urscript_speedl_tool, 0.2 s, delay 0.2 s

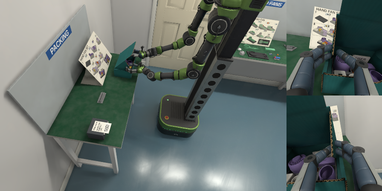R -49 967 1298, -99 3 13, 13 6 99, 0, tips 0 -7 144, 12 8 146, -12 8 145. L -60 965 1090, -99 4 13, 13 -6 99, 10, tips 0 14 145, 12 -13 145, -12 -13 145. Base. Camera 1083, 6 78 63, 100 -8 0

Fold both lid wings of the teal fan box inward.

speedl(in_tool([0.000, 0.000, 0.000, 0.00, 0.00, 0.00]), a=5) # right
rq_move(255) # right
set_thumb([0.000, 0.000, 0.000]) # right
set_index([0.000, -0.005, -0.007]) # right
set_middle([0.000, 0.000, 0.000]) # right
speedl(in_tool([0.059, 0.037, -0.081, -0.02, -0.43, -0.01]), a=5) # left
rq_move(240) # left
set_thumb([0.000, 0.000, 0.000]) # left
set_index([0.000, 0.000, 0.000]) # left
set_middle([0.000, 0.000, 0.000]) # left
set_base([0.000, 0.000, 0.00])
